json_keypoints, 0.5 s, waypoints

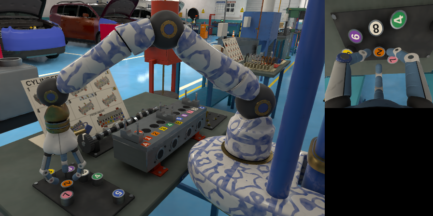R 464 391 66, 1 0 -100, -83 56 0, 42, tips 0 -29 146, 26 14 147, -25 14 146. Base. Camera -86 712 507, 52 -77 -37, -82 -57 2
{"arm": {"points": [463.0, 390.9, 185.5, 489.5, 373.5, 65.7, 437.9, 408.4, 65.4], "thumb": [0.0, -29.0, 146.2], "index": [25.5, 14.3, 146.7], "middle": [-25.3, 14.4, 146.1]}, "base": [0.0, 0.0, 0.000]}

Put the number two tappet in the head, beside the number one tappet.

{"arm": {"points": [461.3, 389.7, 159.5, 486.8, 373.7, 39.7, 437.3, 405.9, 39.4], "thumb": [0.0, -27.0, 147.2], "index": [22.5, 13.3, 146.7], "middle": [-23.3, 13.5, 147.1]}}
